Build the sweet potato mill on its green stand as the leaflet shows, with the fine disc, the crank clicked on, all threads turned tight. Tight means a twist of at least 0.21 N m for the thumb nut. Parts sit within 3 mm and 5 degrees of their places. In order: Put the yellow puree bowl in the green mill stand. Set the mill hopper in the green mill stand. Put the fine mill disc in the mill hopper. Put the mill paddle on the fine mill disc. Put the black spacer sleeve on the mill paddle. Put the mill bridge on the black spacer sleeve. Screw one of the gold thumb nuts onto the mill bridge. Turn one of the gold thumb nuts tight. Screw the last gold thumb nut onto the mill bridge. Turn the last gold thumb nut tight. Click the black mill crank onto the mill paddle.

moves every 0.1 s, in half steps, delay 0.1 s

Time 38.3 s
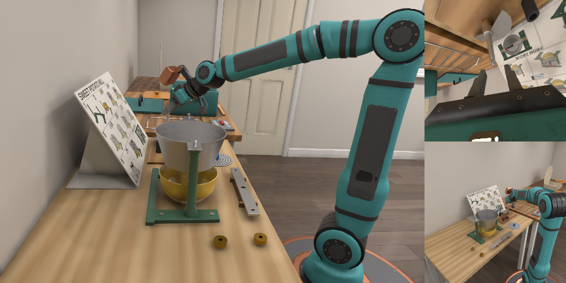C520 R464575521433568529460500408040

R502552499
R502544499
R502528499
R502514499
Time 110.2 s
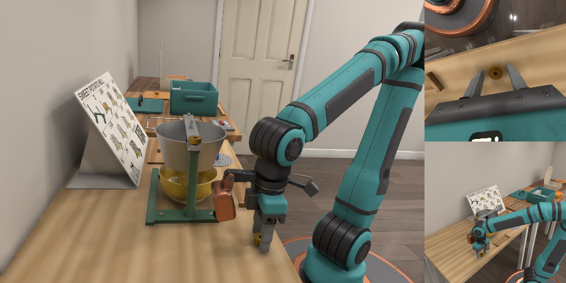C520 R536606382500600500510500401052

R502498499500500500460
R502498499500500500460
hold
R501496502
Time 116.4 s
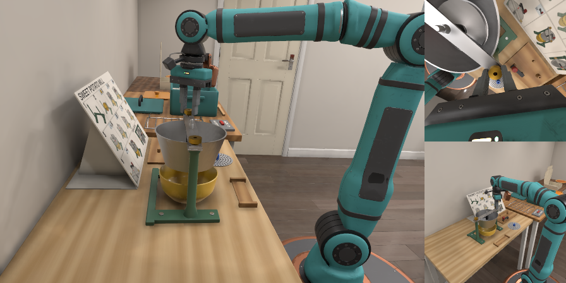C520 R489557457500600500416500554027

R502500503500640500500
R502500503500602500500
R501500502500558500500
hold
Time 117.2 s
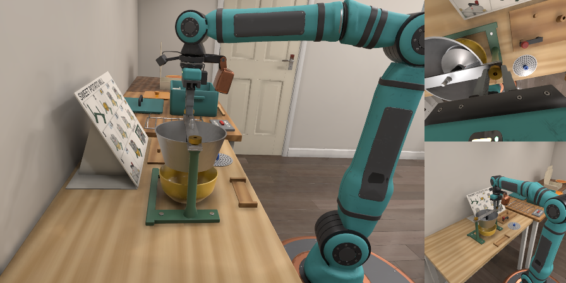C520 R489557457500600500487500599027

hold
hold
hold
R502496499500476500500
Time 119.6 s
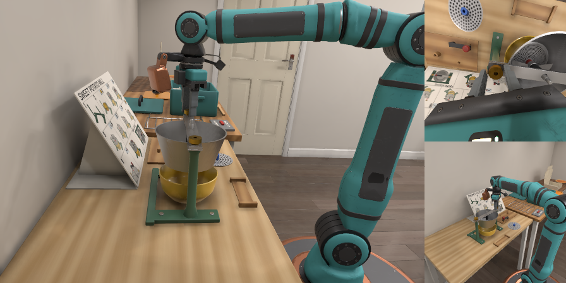C520 R488557458500600500558501419038

R503496500500352500500
R502498499500352500500
R502498499500354500500
R502498499502354499500
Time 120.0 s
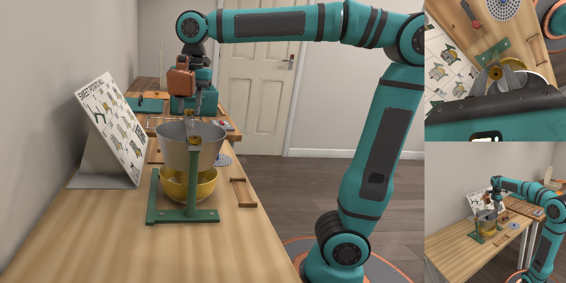C520 R489557458499600500599501489038

R502498499502354499500
R502498499502378499500
R502498499500422500500
R503498500500464500500
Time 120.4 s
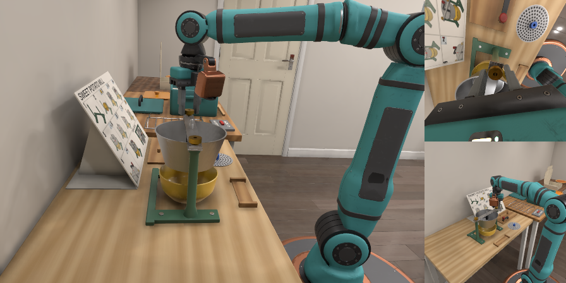C520 R489557458499600500577500564038

hold
R503498500500498500462
hold
hold
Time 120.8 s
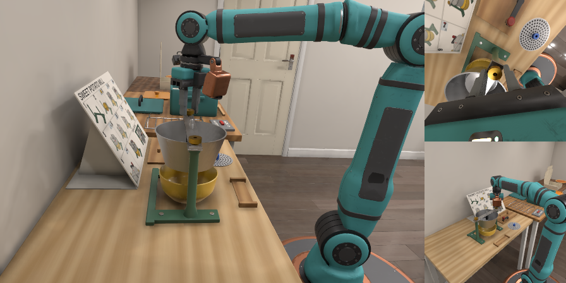C520 R489557458499600500566500575028

hold
R503498500500526500500
R503498500500570500500
R503498500500612500500
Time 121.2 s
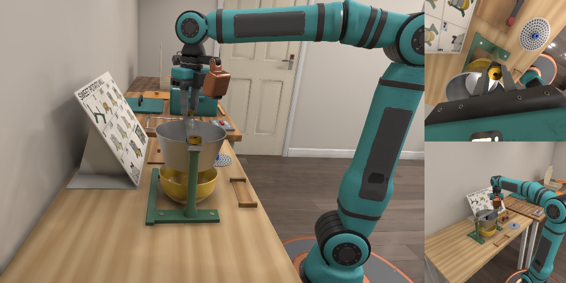C520 R489557458499600500568500574027

R503498500500636500500
R502498499500644500500
R502498499500646500500
R500498500498646501500
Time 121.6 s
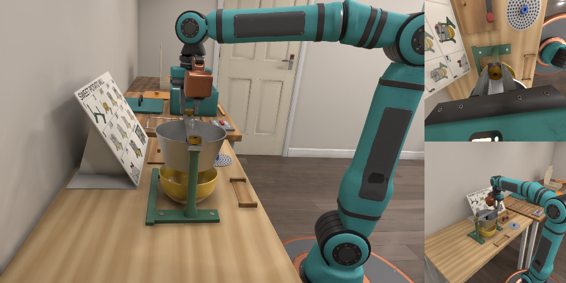C520 R489557458500600500599500515027

R500498500498646501500
R500498500498648501500
R500496500498648501500
R500496500500648503500
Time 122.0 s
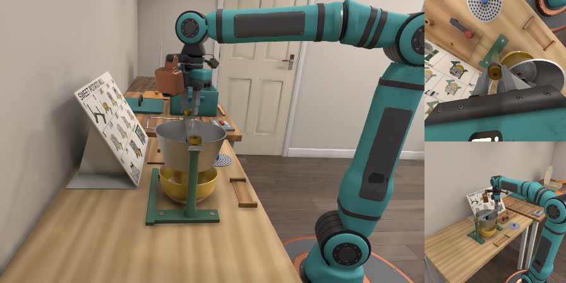C520 R489557458500600500577500437027

R498496501501646502500
R498496501501646502500
R498496501501648502500
R498496501501648502500
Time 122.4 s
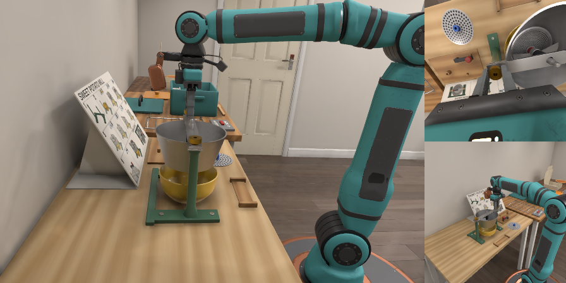C520 R489557457500600500505500400027

R498496501501648502500
R500496503501646502500
R500496503501648502500
R500496503501648502500
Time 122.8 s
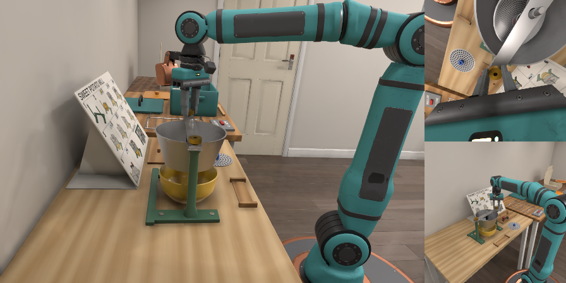C520 R489557457500600500429500430027

R500496503501648502500
R500496503501646502500
R501496504501646502500
R501496504501646502500
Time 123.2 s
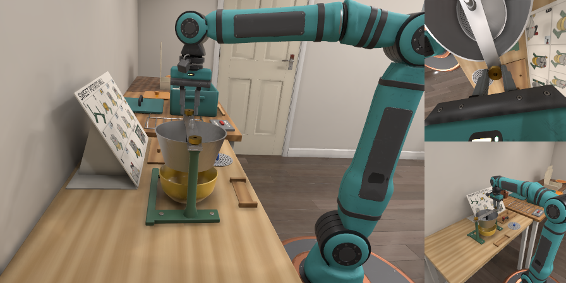C520 R489557457500600500400500506027

R501496504500648500500
R501496504500648500500
R502496503500648500500
R502496503500622500500
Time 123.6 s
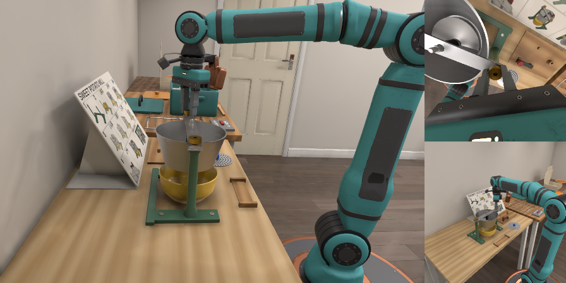C520 R489557457500600500437500578027

R502496503500578500500
hold
hold
hold
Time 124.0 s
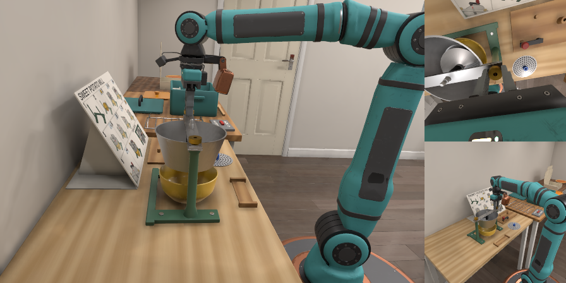C520 R488557457500600500486500599027

hold
R502496503500500500511
hold
hold
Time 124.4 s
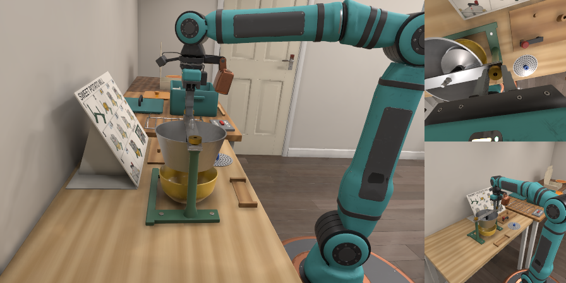C520 R489557458500600500488500599035

R502498499
R502498499500492500500
R502498499501452502500
R502498499501408502500
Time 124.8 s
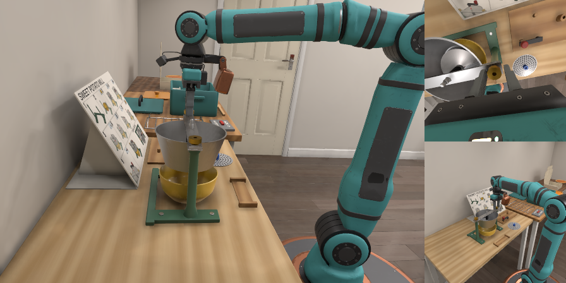C520 R489557458500600500487500599038

R502498499503374500500
R502496499502358499500
R502498499502354499500
R503498500500352500500
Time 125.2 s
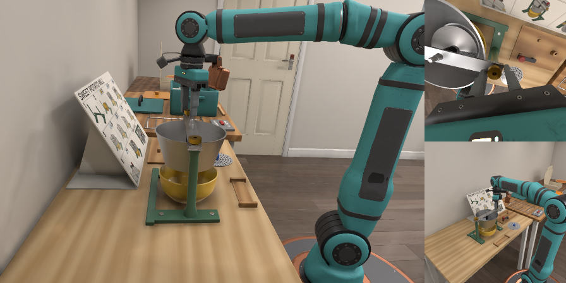C520 R488557458500600500434499575038

R503498500500354500500
R503498500500354500500
R502498499500354500500
R502498499501352502500
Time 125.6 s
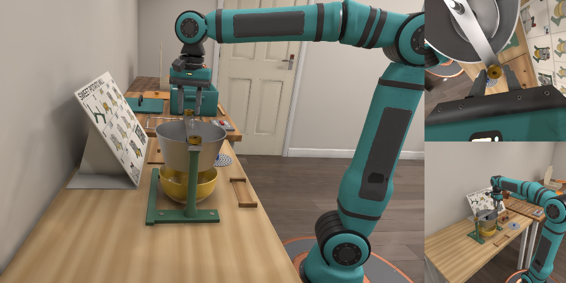C520 R489557458500600500400500501038

R502498499501352502500
R504496499501352502500
R503496500500354500500
R503498500500354500500
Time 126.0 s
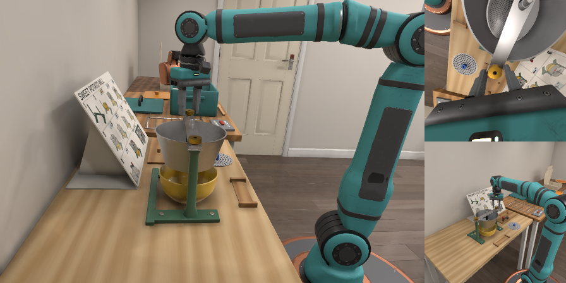C520 R488557458500600500433500426038

R502498499500354500500
R502498499500352500500
R502498499500352500500
R503498500500352500500
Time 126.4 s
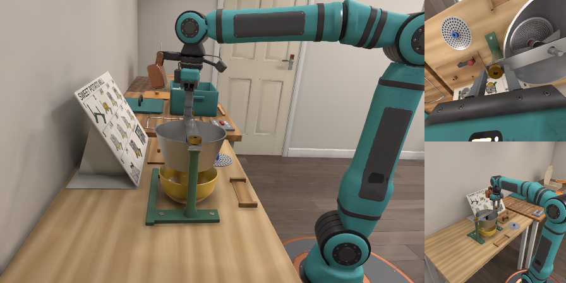C520 R489557458500600500509500400038

R503498500500354500500
R503498500500354500500
R502498499500354500500
R502498499500354500500
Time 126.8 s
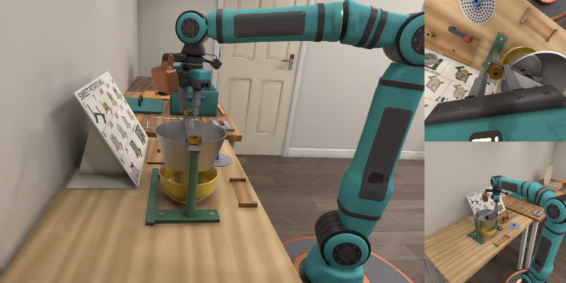C520 R489557458499600500580501440038

R502498499500352500500
R502498499502352499500
R503498500502352499500
R502498499502362499500
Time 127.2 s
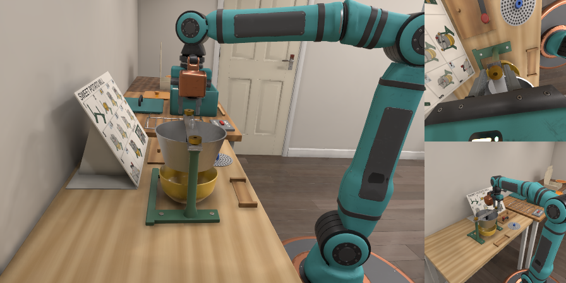C520 R489557458499600500598501520038

R503500500500400500500
R500502500500444500500
hold
hold
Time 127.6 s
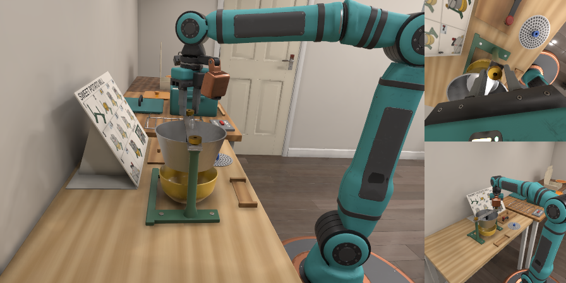C520 R489557458499600500568500574038

hold
R504498499500502500462
hold
hold
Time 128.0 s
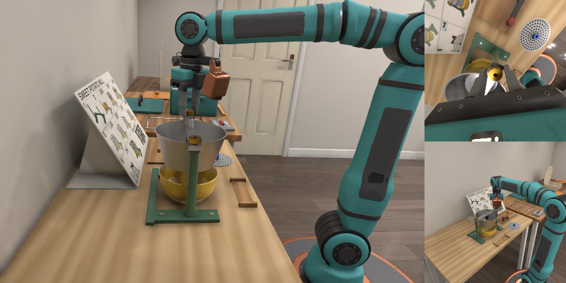C520 R488558458500600500566500575035

hold
R503498500500508500500
R503498500500546500500
R503498500500590500500
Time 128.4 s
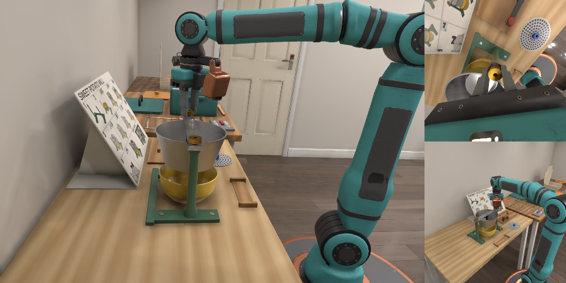C520 R488558458499600500567500575027

R503498500500626500500
R502498499500642500500
R502498499498646501500
R502498499498646501500
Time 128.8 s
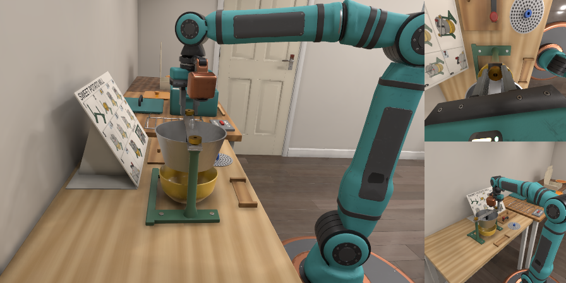C520 R489558458500600500597500525027

R502498499498646501500
R500496500498646501500
R500496500498648501500
R499496498500648503500
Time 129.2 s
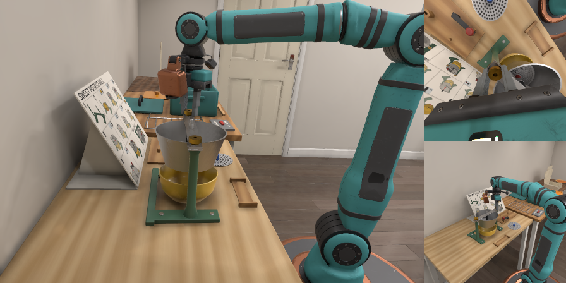C520 R489558458500600500584500445027

R497496500500648503500
R497496500501648502500
R498496501501648502500
R498496501501646502500
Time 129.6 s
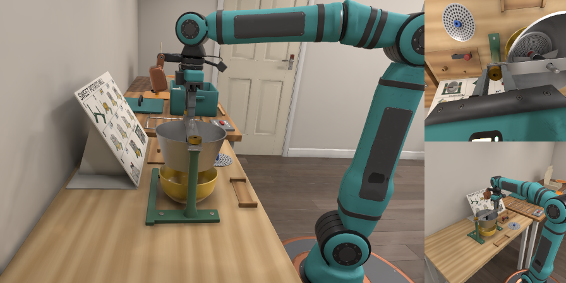C520 R489558458500600500515500401027

R497496502501646502500
R497496502501646502500
R498496504501648502500
R498496504501648502500
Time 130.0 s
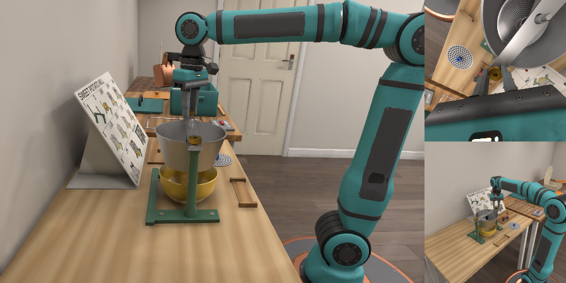C520 R489558457500600500437500423027

R498496504501648502500
R498496504501648502500
R501496504501648502500
R501496504501646502500
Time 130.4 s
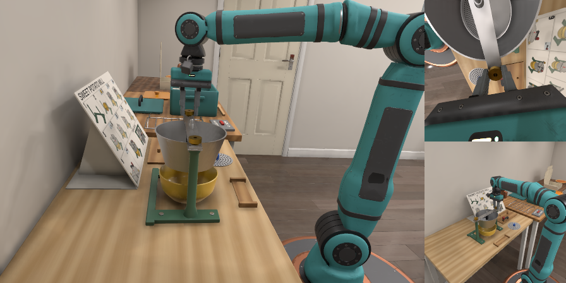C520 R489558457500600500400500495027

R501496504501646502500
R501496504500646500500
R501496504500648500500
R502496503500640500500
